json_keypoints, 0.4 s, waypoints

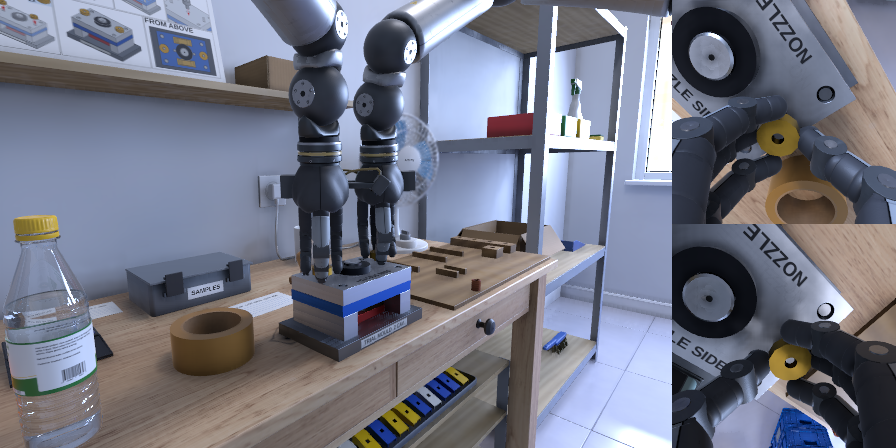R 507 -7 874, 7 -10 -99, 73 -67 12, 23, tips 0 -18 145, 23 7 144, 0 24 148, -23 8 144. L 510 124 874, 8 -7 -99, -73 68 -11, 23, tips 0 17 145, 23 -7 144, 0 -23 148, -23 -7 144. Base. Camera 116 492 1017, 69 -70 -15, -71 -70 -2
{"right": {"points": [498.6, 4.5, 992.9, 491.1, 7.4, 871.3, 522.8, -21.8, 876.4], "thumb": [0.0, -17.6, 144.8], "index": [23.0, 7.2, 143.9], "middle": [0.0, 23.5, 147.7], "ring": [-23.0, 7.8, 144.5]}, "left": {"points": [499.7, 131.9, 993.1, 494.2, 138.6, 871.6, 525.3, 109.4, 876.1], "thumb": [0.0, 17.2, 144.6], "index": [23.0, -7.4, 144.3], "middle": [0.0, -23.4, 148.2], "ring": [-23.0, -7.3, 144.0]}, "base": [0.0, 0.0, 0.000]}

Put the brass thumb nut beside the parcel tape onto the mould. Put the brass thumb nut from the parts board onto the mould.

{"right": {"points": [506.6, 11.2, 991.7, 509.4, 9.1, 871.0, 508.1, -18.8, 874.7], "thumb": [0.0, -11.5, 142.9], "index": [23.0, 8.3, 145.0], "middle": [0.0, 8.4, 142.7], "ring": [-23.0, 9.3, 144.5]}, "left": {"points": [508.3, 130.2, 992.6, 512.5, 138.2, 872.1, 511.0, 110.2, 873.5], "thumb": [0.0, 11.7, 143.6], "index": [23.0, -9.1, 144.6], "middle": [0.0, -5.0, 142.6], "ring": [-23.0, -9.4, 145.0]}, "base": [0.1, -0.1, 0.000]}
